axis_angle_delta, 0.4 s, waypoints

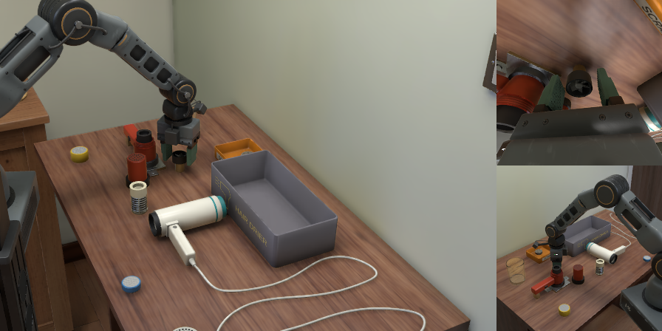R 311 -436 43, 0 0 -100, -43 -90 0, 56. Base. Camera -1198 -422 919, 85 -11 -51, -11 -99 3

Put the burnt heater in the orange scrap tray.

position: 0.8 1.5 6.1; rotation: -0.07 -0.03 -1.00 0.8
base: 0.0 0.0 0.0
